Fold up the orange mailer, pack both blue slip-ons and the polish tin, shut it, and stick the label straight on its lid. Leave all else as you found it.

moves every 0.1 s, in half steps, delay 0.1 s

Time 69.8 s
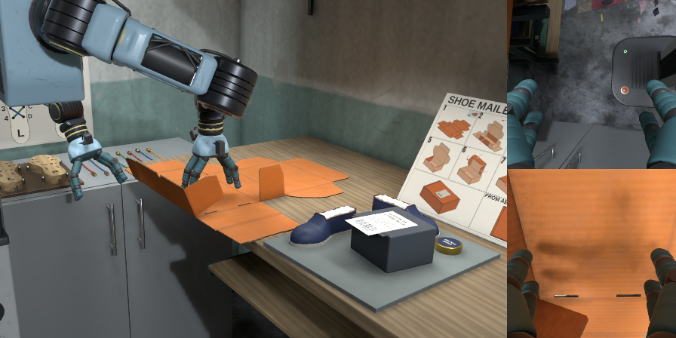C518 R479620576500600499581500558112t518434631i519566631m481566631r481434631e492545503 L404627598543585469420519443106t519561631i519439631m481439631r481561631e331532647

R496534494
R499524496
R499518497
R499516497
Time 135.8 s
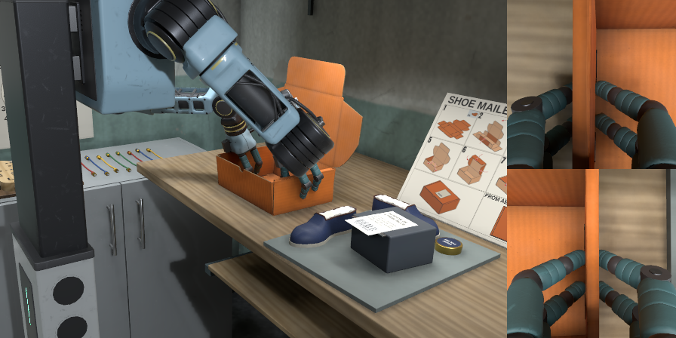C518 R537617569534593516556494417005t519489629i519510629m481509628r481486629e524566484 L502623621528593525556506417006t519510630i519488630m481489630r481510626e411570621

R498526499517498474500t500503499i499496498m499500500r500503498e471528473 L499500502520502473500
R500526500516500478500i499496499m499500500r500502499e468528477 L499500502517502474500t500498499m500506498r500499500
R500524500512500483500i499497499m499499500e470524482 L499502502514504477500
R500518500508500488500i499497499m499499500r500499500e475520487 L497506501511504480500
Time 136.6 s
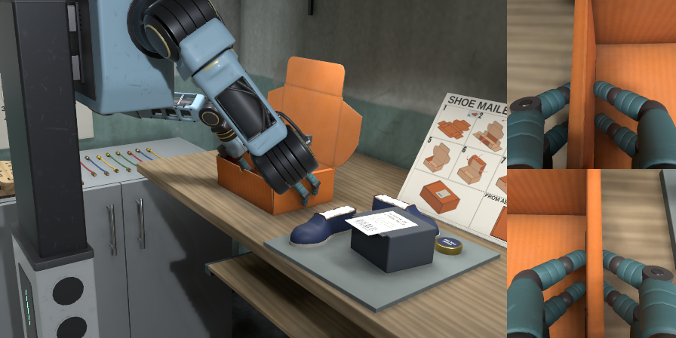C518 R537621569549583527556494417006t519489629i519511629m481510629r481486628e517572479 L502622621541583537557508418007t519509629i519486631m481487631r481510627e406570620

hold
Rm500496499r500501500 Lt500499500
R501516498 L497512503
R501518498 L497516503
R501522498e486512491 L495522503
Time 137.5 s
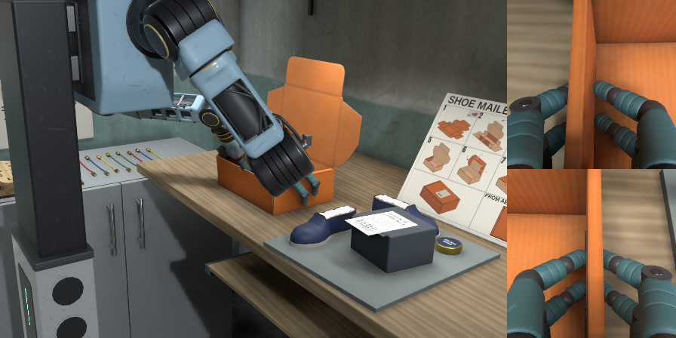C518 R537621569549583527556494417006t519489630i519511629m481510629r481487628e516573479 L502622621541583537557509418007t519508629i519486631m481487630r481511628e406571619

hold
Rt500501499i500498499m500498499 Li500505499m500504499
Rt499500500i500499500m500499500r500499500 Lt500501500i500501500m500501500
Rt500498500i500502500m500502500r500498500 Lt500502500i500498500m500498500r500502500
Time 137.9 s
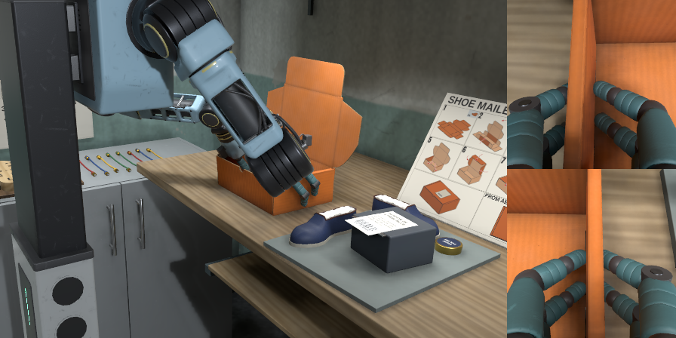C518 R537621569549583527556494417006t519489630i519511629m481510629r481487628e516573479 L502622620541583538557509418007t519508629i519486631m481487630r481511627e406571619

Rt500496500i500504500m500504500r500495500 L496520505t500505501i500496500m500496500r500505501
Rt500492501i500507501m500508501r500494501 Lt500509501i500494500m500494500r500510502
Rt500492501i500507501m500509501r500496502 Lt500509502i500494500m500493500r500516504
Ri500506501m500507501r500497502 Lt500507501i500497500m500496500r500519505
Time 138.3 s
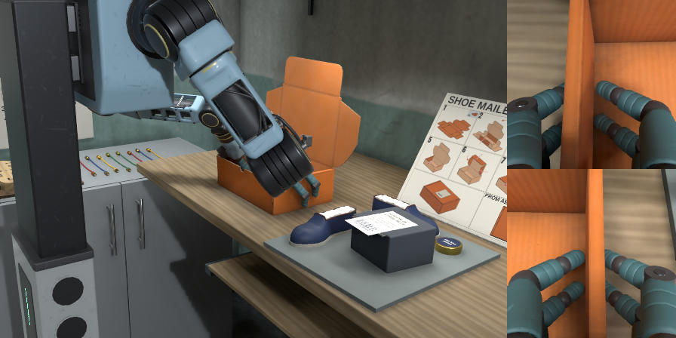C518 R537622569549583527556494417012t519486630i519514629m481513629r481484628e516573479 L503623620542583537556508418014t519512630i519482631m481483631r481510627e406571619

Ri500504501r500498502 Lt500504501r500521505
Rm500502501r500498501 Lr500523505
Lr500525505
Lt500501500r500527505
Rm500501500 Lr500528505
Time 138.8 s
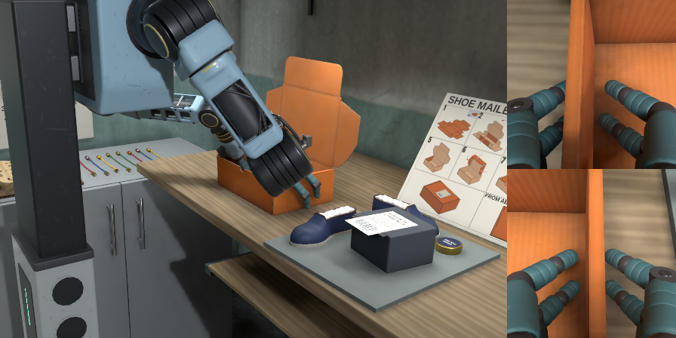C518 R537622569549583527556494417025t518479631i519521631m481521631r481480631e516573479 L503622620542583537556508418027t519521631i519478631m481479631r481516627e406571619

Ri500501500r500498500 Lr500529505
Lr500531505
Lr500532505
R503508499 Lr500533505
R501498498505500491500e487510487 Lr500535504
R497496503510500495500r500500501 Lr500535504
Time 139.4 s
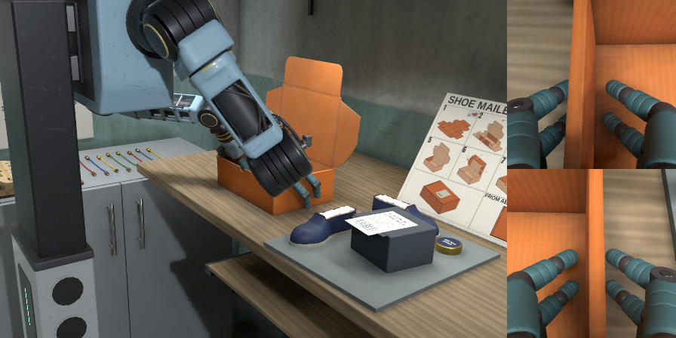C518 R537622569549583527556494417026t518479631i519522631m481522631r481478631e516573479 L502622620543582538557508418027t519521631i519478631m481479631r481519629e406571619

R492496506515500499500r500501500e476516477 Lr500536503
R492502506515500501500e475516481
R494508504t500499501e473516485 Lr500536502
R499514504e475514492
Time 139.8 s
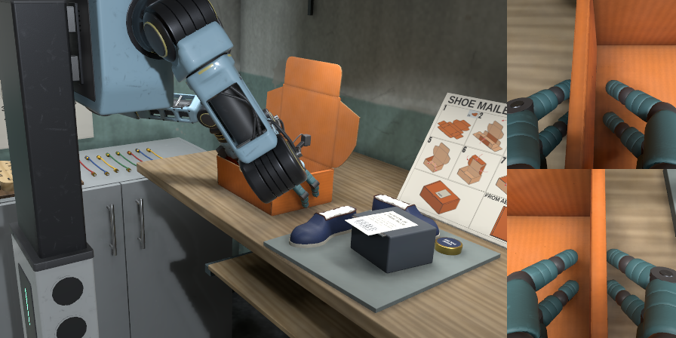C518 R535621570548582532556499417026t518479631i519522631m481522631r481478631e513575477 L502622620543582537557508418027t519521631i519478631m481479631r481520629e405571620

R499520502e477514494 L496522505
L496512505r500537502
L497504503500504494500
L495502503495504490500e479488512
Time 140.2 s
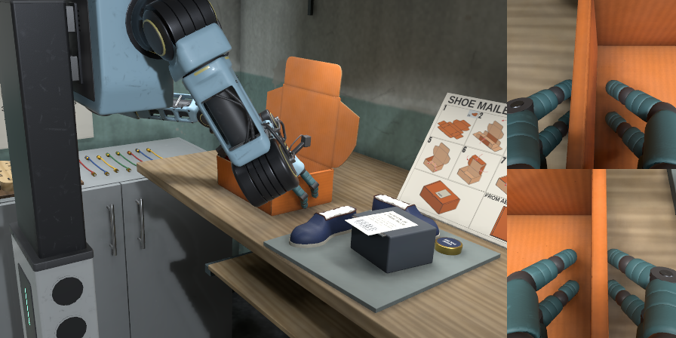C518 R535621570547582532556501417027t518478631i519522631m481522631r481479631e510576476 L502621620543582538557508418027t519521631i519478631m481479631r481526631e405571620

L496504499489504488500
L496508499r500517499
L496512501r500491500
L495518503498502493500r500472500
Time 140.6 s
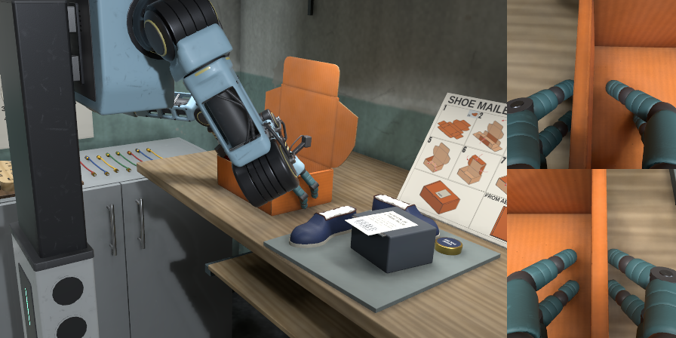C518 R535622570546583532556501417027t518478631i519522631m481522631r481479631e510577476 L502621620547582534556502417027t519521631i519478631m481479631r481554632e403569621

L496522505r500470499
L496520505r500478498
L496518507r500487498
L495516509r500489498
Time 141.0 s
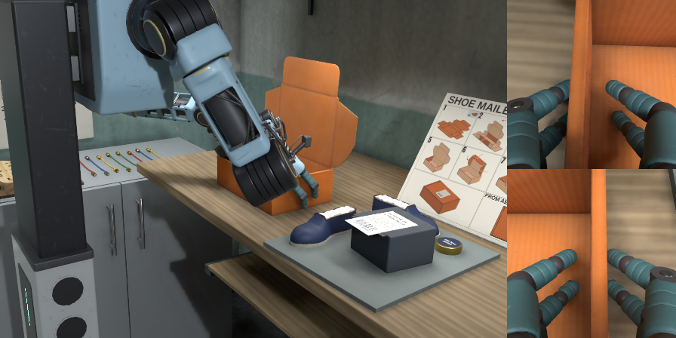C518 R535622570546583532556501417027t518478631i519522631m481522631r481479631e510577476 L502622619547582533556500417027t519521631i519478631m481479631r481529632e403569621

Lr500489498
L495514509r500491499
Lr500494499
hold
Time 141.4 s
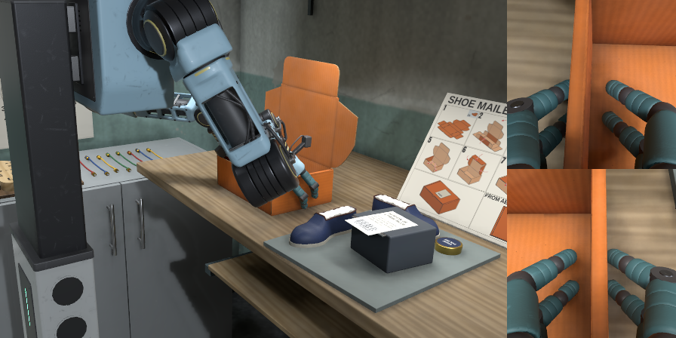C518 R535622570546583532556501417027t518478631i519522631m481522631r481479631e510577476 L502622619546582533557501418027t519521631i519478631m481479631r481518630e403570621

Lr500499500
R504508499499500491500t500488499i500512500m500512500r500488500 L495508509503504497500t500509500i500492500m500491500r500512501
R505498497493500489500t500478499i500522500m500522500r500477500 L492496512508504503500r500513501
R504484495488500492500t500480500 L492482512506504506500r500513501
R504468495489502501500 L492468510499502510500r500510501
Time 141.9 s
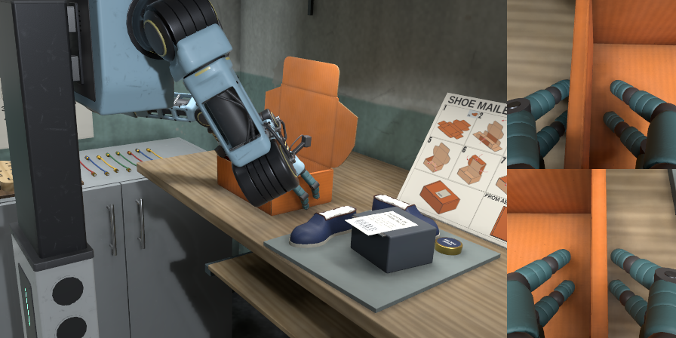C518 R535621569547583530556499417047t518468631i519531631m481531631r481470631e510577477 L502622619545583534557503418039t519528631i519473631m481473631r481523631e404570621

R499448496486502516500t500496500i500506500 L494448506486502516500r500504500
R496430494484502535500 L492430499474500527500r500501500
R492416491479502546500 L492414493465500537500r500499500
R489406490477502551500m500501500e531474559 L489404488461500542500e567474527
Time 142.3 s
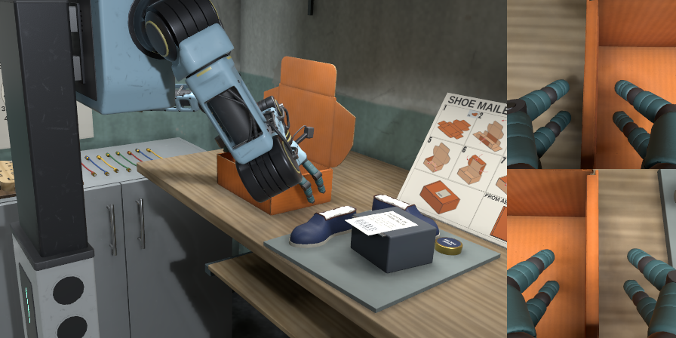C518 R536617569544586524555495417071t518456631i519543631m481543631r481456631e512576480 L501617621540586532556505417044t519530631i519470631m481470631r481531631e406568623

R506408475477492545500 L488410492470518540500
R542422444480478529500 L490430499485550531500
R576442418483466513500 L494452506498578518500
R603460399484460503500 L497466514507596511500
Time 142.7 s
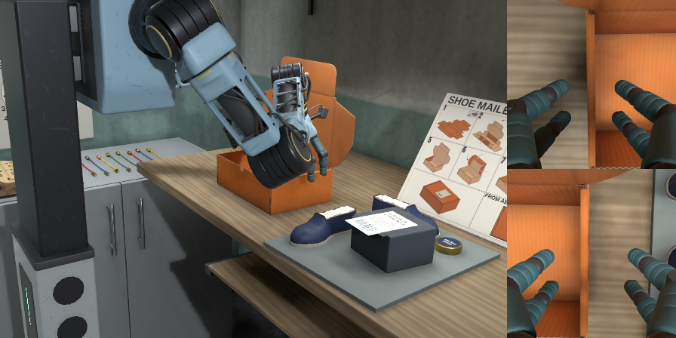C518 R536602565519597513558499419072t518456631i519544631m481544631r481456631e517572486 L499602620520597513549501413044t519530631i519470631m481470631r481530631e414563627

R615474395481456500500 L499472516511604506500
R623482397478452497500 L499476521511606504500
R626490401476446496500e549442442 L500478525512606502500
R628492401478442497500 L501478528512606502500
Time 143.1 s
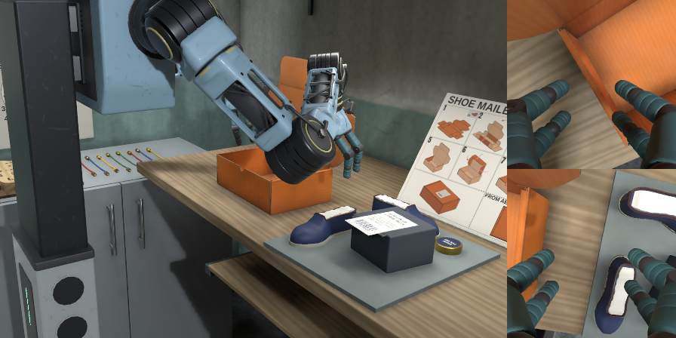C518 R553597550516598508576493435072t518456631i519544631m481544631r481456631e525565475 L499597622520598506496507400044t519530631i519470631m481470631r481530631e413558632

R626494401479438499500 L501478528513606500500
R624492400482434503500 L501476528513608498500
R620494405485432506500 L501476528513608498500
R614496409489432509500 L501478530514606496500
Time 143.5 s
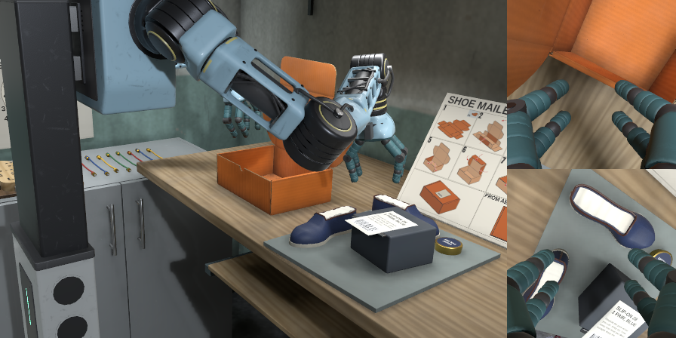C518 R573596534515599501593487465072t518456631i519544631m481544631r481456631e531556466 L499594627522598501442514420044t519530631i519470631m481470631r481530631e412552636

R606498415492432512500 L501478530516606497500
R599502419494432513500 L500480532516606495500
R588506424496432513500 L502478532516606495500
R580514430497432516500 L502478532515606492500
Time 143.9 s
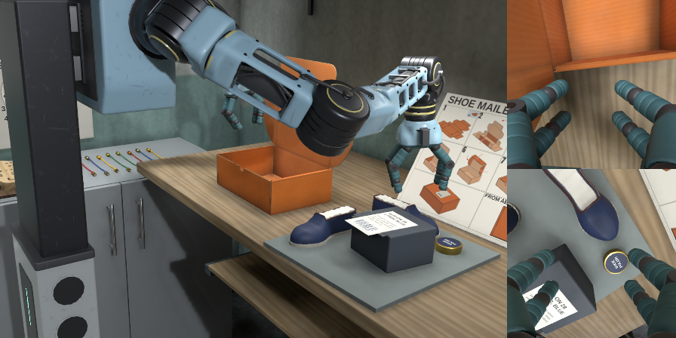C518 R591595521508600500600492502072t518456631i519544631m481544631r481456631e535549464 L500590632522597495408520467044t519530631i519470631m481470631r481530631e411548638

R560530446498444512500 L503478530515606492500
R536550468499464508500 L504478533514606490500
R513556485499482502500 L501482528511588491500
R502542494 L500488519508558494500
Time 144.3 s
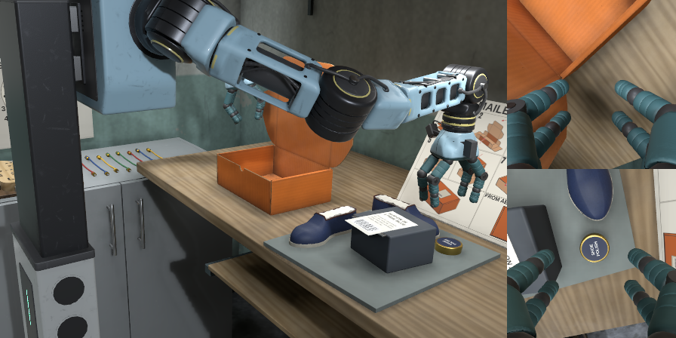C518 R602599511500600501594500533072t518456631i519544631m481544631r481456631e538545469 L500587637522597490406524524044t519530631i519470631m481470631r481530631e412545640

hold
hold
hold
hold
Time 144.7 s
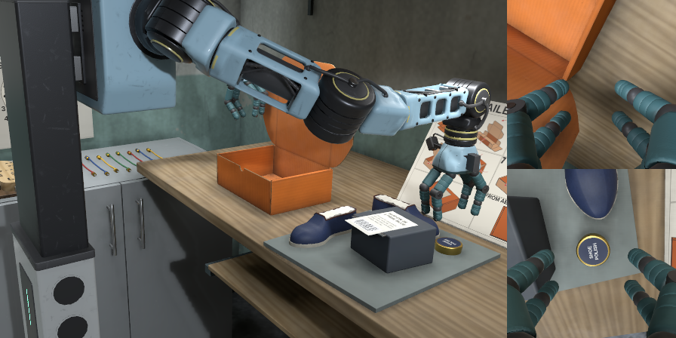C518 R603605510500600500593500536072t518456631i519544631m481544631r481456631e537546470 L501586639522597488416525548044t519530631i519470631m481470631r481530631e413544640

L501494509504532495500
L504488520507564492500
L504482531510590489500
L506480534513600487500
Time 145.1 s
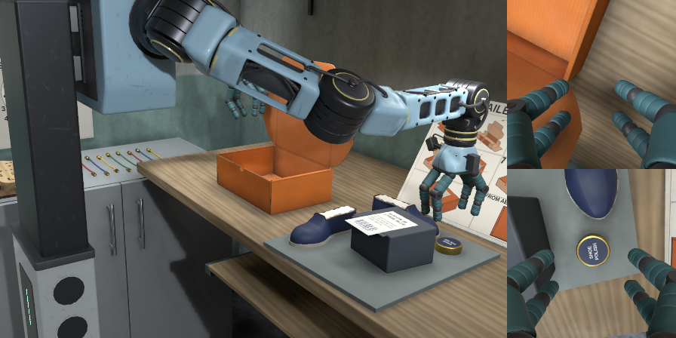C518 R603605510500600500593500536072t518456631i519544631m481544631r481456631e537546470 L501585640522597487423525559044t519530631i519470631m481470631r481530631e413543640

L505478535513602485500e523480506
L505478535512602483500
L505478535512602483500
L506478534512602483500
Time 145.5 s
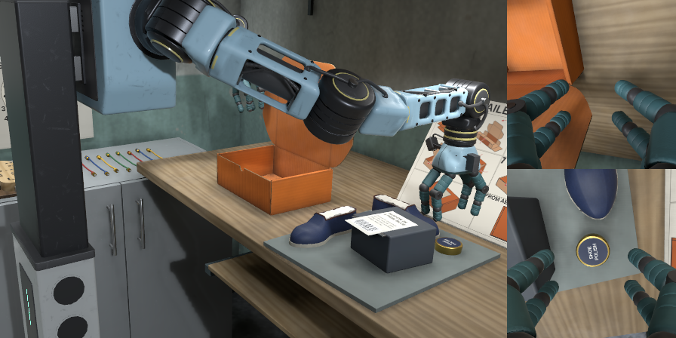C518 R603605511500600500593500536072t518456631i519544631m481544631r481456631e537547470 L502582646520596481467525591044t519530631i519470631m481470631r481530631e417540641

L506478534511602480500
L508478534511600480500
L506480534511600480500
L506480534511600480500
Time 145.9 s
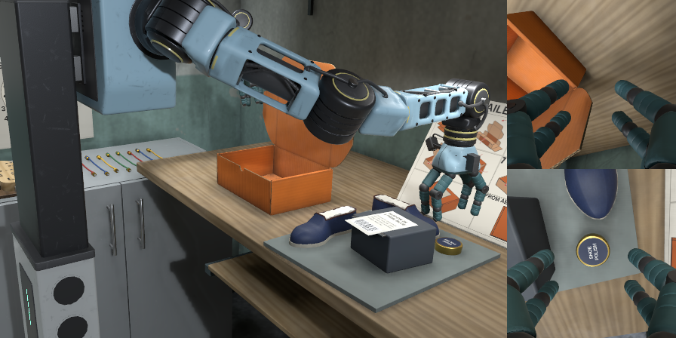C518 R603605510500600500593500536072t518456631i519544631m481544631r481456631e537547470 L503578651517595476523520595044t519530631i519470631m481470631r481530631e422538641

L506478534509602478500
L504480531509600478500
L503484522506574483500
hold
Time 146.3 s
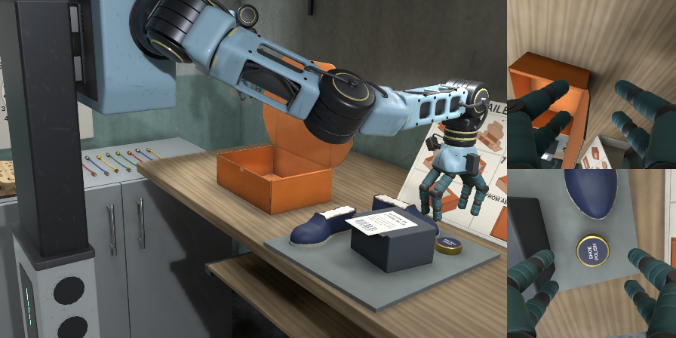C518 R603605510500600500593500536072t518456631i519544631m481544631r481456631e537547470 L505575657513595472572511569044t519530631i519470631m481470631r481530631e428535641

hold
hold
hold
hold
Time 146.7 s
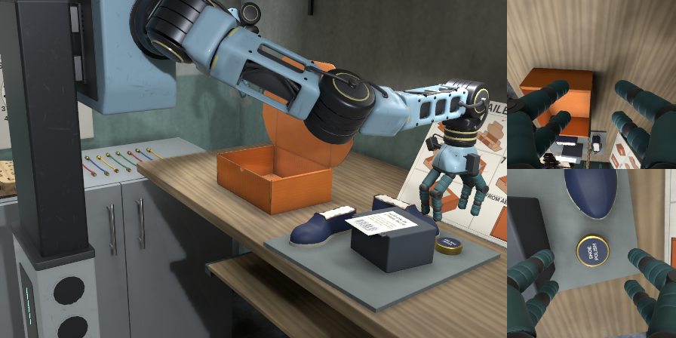C518 R603605510500600500593500536072t518456631i519544631m481544631r481456631e537547469 L505574659512595471584506555044t519530631i519470631m481470631r481530631e430534640

hold
hold
hold
R496498499
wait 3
R500518494
R504538493
R504556493
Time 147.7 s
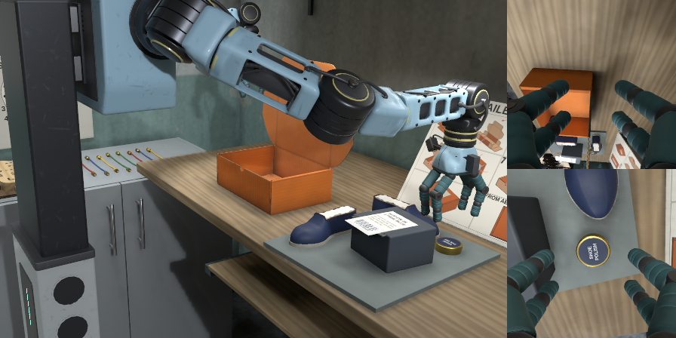C518 R603606510500600500593500536072t518456631i519544631m481544631r481456631e537547470 L505574659512595471583506555044t519530631i519470631m481470631r481530631e430534640

R501564496
R499564496
R497562497
R496552499
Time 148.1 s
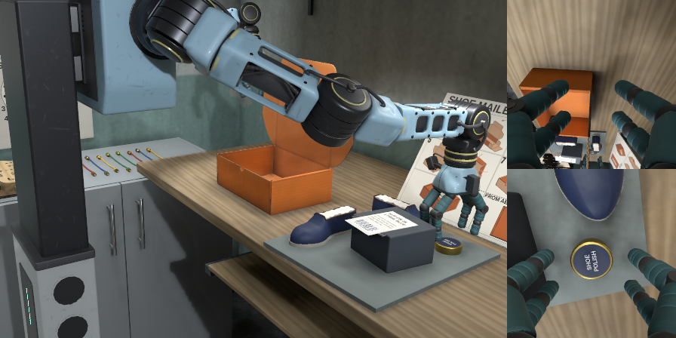C518 R604616510500600500593500536072t518456631i519544631m481544631r481456631e537549473 L505574659512595471583506555044t519530631i519470631m481470631r481530631e430534640

R496540499
R496524499
hold
hold
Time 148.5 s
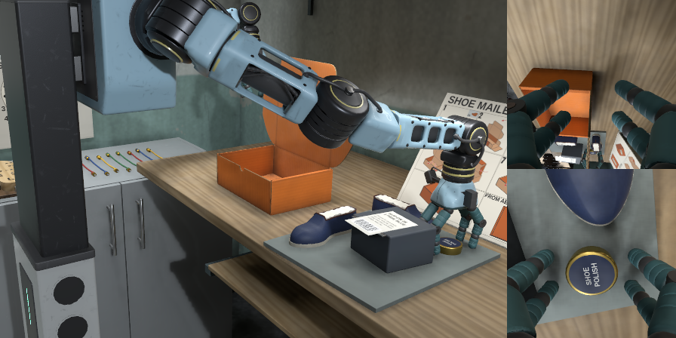C518 R604622510500600500593500536072t518456631i519544631m481544631r481456631e536550476 L505574659512595471583506555044t519530631i519470631m481470631r481530631e430534640

hold
hold
Rt500512500i500489500m500488500r500512500
hold
Rt500512500i500489500m500488500r500512500
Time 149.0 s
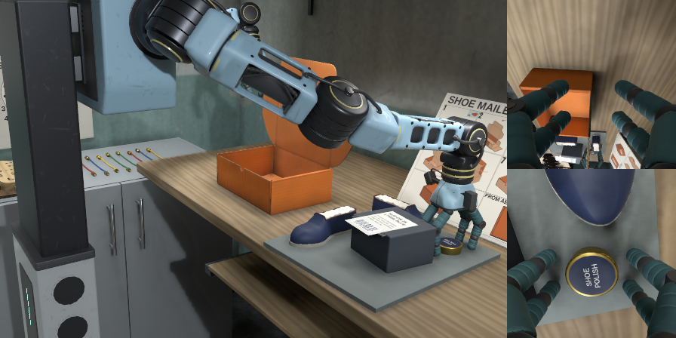C518 R604623510500600500593500536062t518462631i519539631m481539631r481461631e536550476 L505574659512595471583506555044t519530631i519470631m481470631r481530631e430534640

Rt500512500i500488500m500488500r500512500
Rt500512500i500488500m500488500r500512500
Rt500507500i500488500m500489500r500511500
Rt500504498i500493498m500492498r500506498
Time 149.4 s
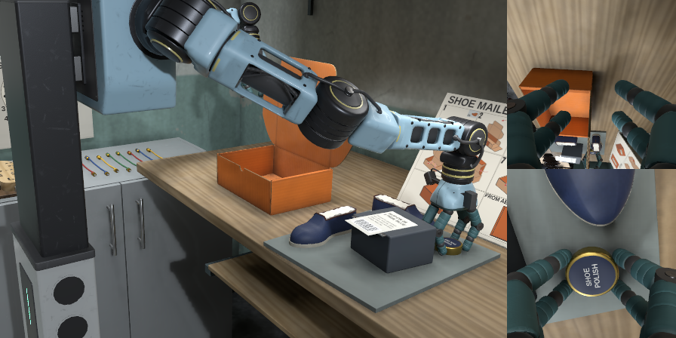C518 R604623510500600500593500536038t519474632i519528632m481528632r481473631e536550476 L505574659512595471583506555044t519530631i519470631m481470631r481530631e430534640

Rt500510496i500485494m500483494r500514495
Rt500515494i500478491m500477491r500521492
Ri500479493m500478492
R496494499t500514496
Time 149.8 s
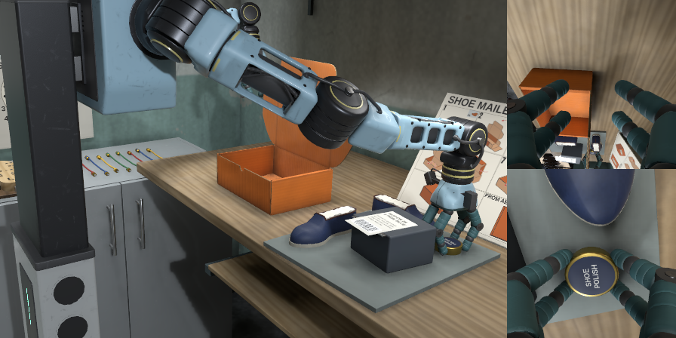C518 R604623510500600500593500536035t519475630i519526631m481526631r481474631e536550476 L505574659512595471583506555044t519530631i519470631m481470631r481530631e430534640

R496488499i500480494
R496474499
R496458499
R483438513500498500500
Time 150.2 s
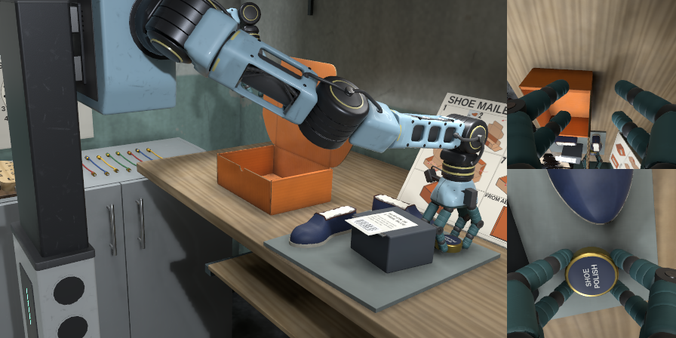C518 R604621509500600500593500536035t519475630i519526631m481526631r481474631e536550476 L505574659512595471583506555044t519530631i519470631m481470631r481530631e430534640

R459420535497498501500e503488472
R436410559496496501500
R418410576496496501500
R406418587496494501500
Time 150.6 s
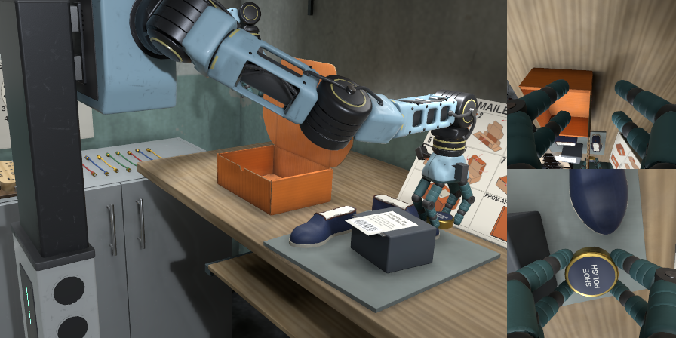C518 R598609515501600499593500537035t519475630i519526631m481526631r481474631e536549470 L505574658512595471583506555044t519530631i519470631m481470631r481530631e430534640

R398428591496494499500
R391440592496492499500
R386452591498492499500
R379464586499490497500
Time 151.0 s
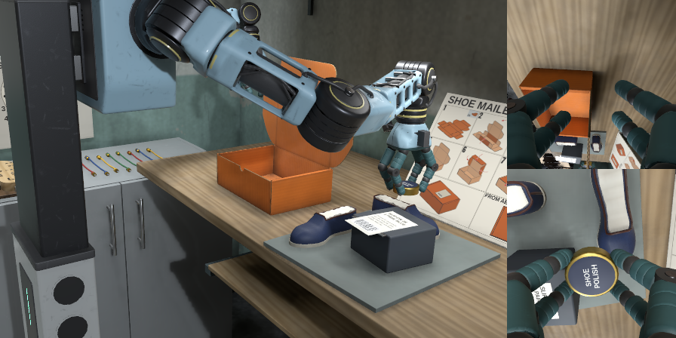C518 R582598530502600496592499540035t519475630i519526631m481526631r481474630e535550470 L505574659512595471583506555044t519530631i519470631m481470631r481530631e430534640

R374472582501490498500
R370478579501488498500e493518534
R368482580503488499500e501504536
R371486584504488501500e506492544
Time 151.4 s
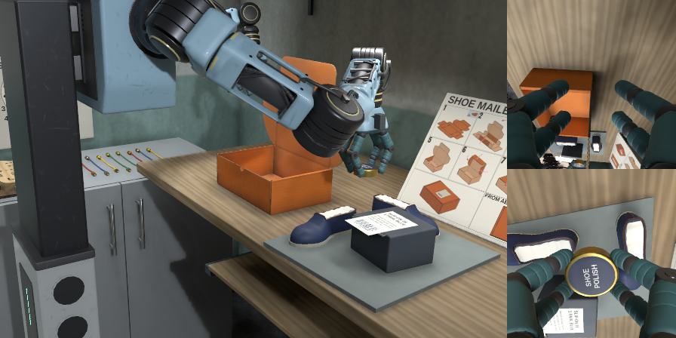C518 R566594541504600496589498545035t519475630i519526631m481526631r481474631e534553473 L505574659512595471583506555044t519530631i519470631m481470631r481530631e430534640

R374488589506488502500e509486556
R382488596505490504500e508480570
R388490604504492506500e500486589
R394496610504494508500e489494604
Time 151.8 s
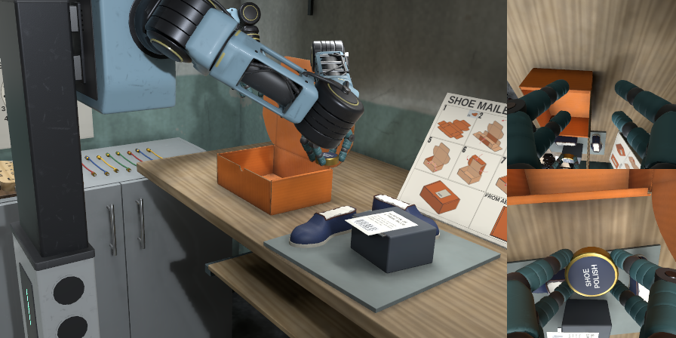C518 R544592557505600499586497551035t519475630i519526631m481526631r481474631e535552481 L505574659512595471583506555044t519530631i519470631m481470631r481530631e430534640

R400506616503496509500
R419526597
R447552565
R473560529
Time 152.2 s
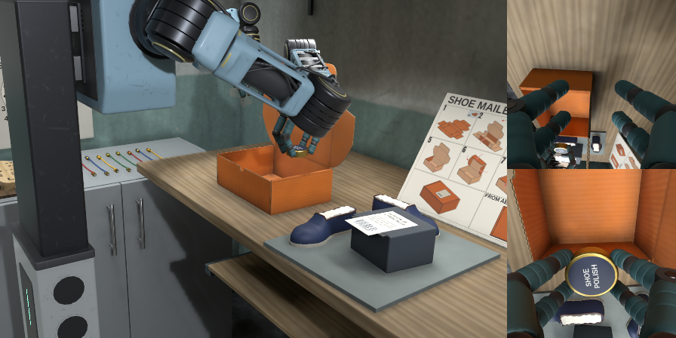C518 R529594574500600499585500552035t519475630i519526631m481526631r481474631e532552497 L505574659512595471583506555044t519530631i519470631m481470631r481530631e430534640

hold
R499522497
hold
R499502497
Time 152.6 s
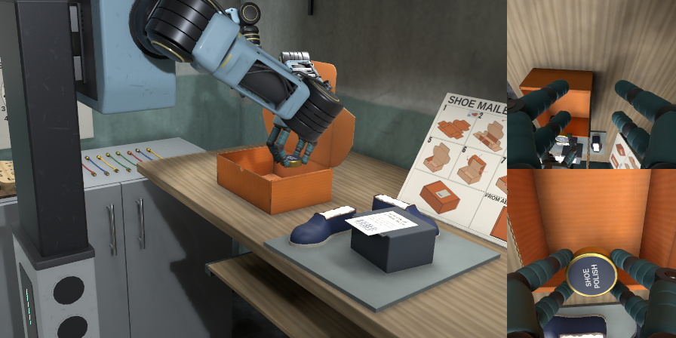C518 R528600577500600500585500553035t519475630i519526631m481526631r481474630e530554500 L505574659512595471583506555044t519530631i519470631m481470631r481530631e430534640

hold
R499504497
R501530498
R501562498
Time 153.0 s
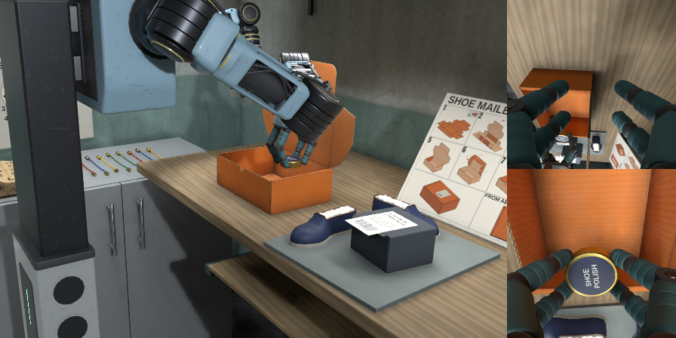C518 R527601577500600500585500553035t519475630i519526631m481526631r481474631e530554500 L505574659512595471583506555044t519530631i519470631m481470631r481530631e430534640

R501582498t499513497i501480494m501478493r501520493
R501588498i501480494m501478493r501520493
R499580496i501480494m501478493r501520493
R499570497i501480494m501478493r501520493
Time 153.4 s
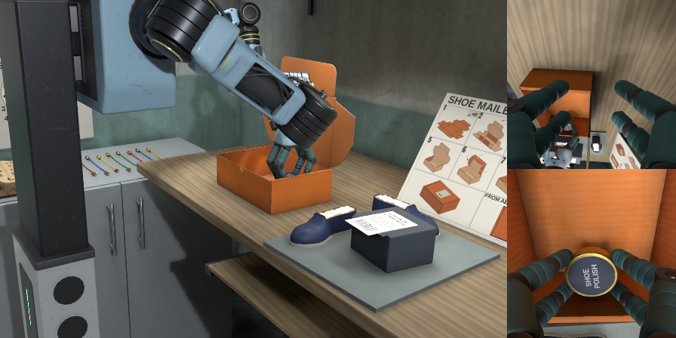C518 R528613577500600500585500552035t519475630i519526631m481526631r481474630e527557500 L505574659512595471583506555044t519530631i519470631m481470631r481530631e430534640

R497556495i501480494m501478492r501520493
R499542497i501480494m501478492r501520493
R499528496i501480494m501478492r501520493
R499520497i501481494m501479493r501520493
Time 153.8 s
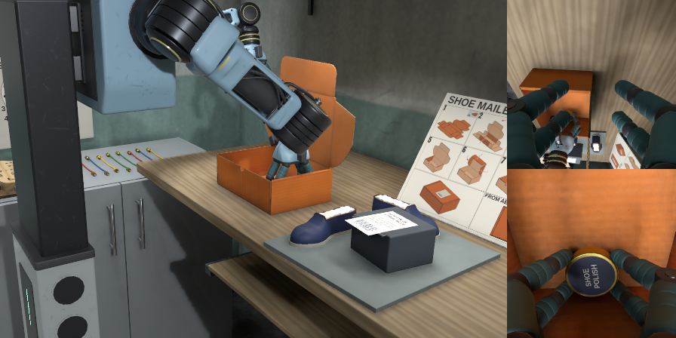C518 R528622577500600500585500553035t519475630i519526631m481526631r481474630e525560500 L505574659512595471583506555044t519530631i519470631m481470631r481530631e430534640

R499510497i501481494m501479493r501521493
Ri501481494m501479493r501521493
Ri501481494m501478492r501520493
Ri502481494m501478492r501520493
Ri502481494m502478492r502521493
Ri502481494m502479493r502521493
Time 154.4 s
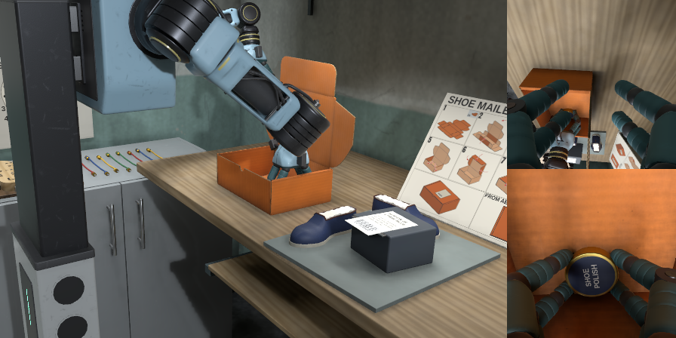C518 R528624577500600500585500553035t519475630i519526631m481526631r481474631e524561500 L505574659512595471583506555044t519530631i519470631m481470631r481530631e430534640

Ri502481494m502478493r502521493
Ri502481494m502478493r502520493
R501498496i502481494m502478492r502521493
Ri502481494m502478492r502521493
Ri502481494m502478492r502521493
Ri502481494m502478493r502521493
Ri502481494m502478493r502521493
Ri502481494m502478492r502521493
Ri502481494m502478492r502521493
R499500496t500506498i501490497m501489497r501511497
Rt500501500i500501500m500500501r500501500
Rt500498500i500502500m500502500r500498500
Rt500496500i500504500m500504500r500496500
Rt500491500i500507500m500507499r500492500
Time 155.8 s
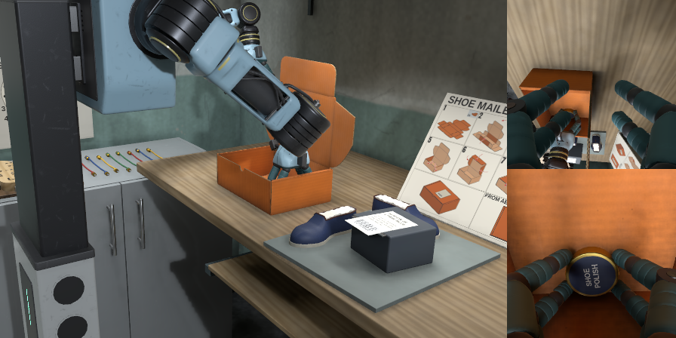C518 R528624577500600500585500553038t519474631i519528631m481528631r481473631e524561500 L505574659512595471583506555044t519530631i519470631m481470631r481530631e430534640

Rt500490500i500508500m500508499r500491500
Rt500494500i500505500m500505500r500494500
hold
hold
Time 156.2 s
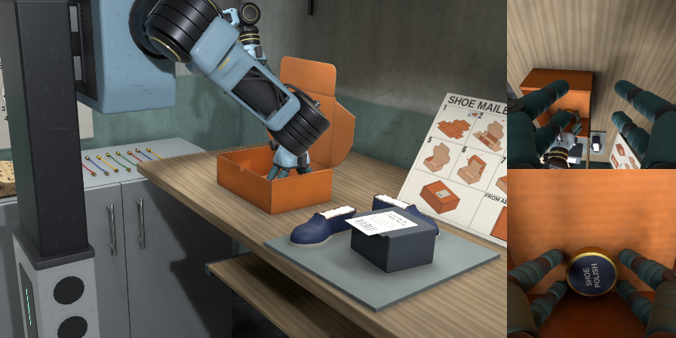C518 R528624577500600500585500553055t519464631i519535631m481535630r481465631e524561500 L505574659512595471583506555044t519530631i519470631m481470631r481530631e430534640

hold
R499484497
R499468497
R499442497e516478501
R501420498
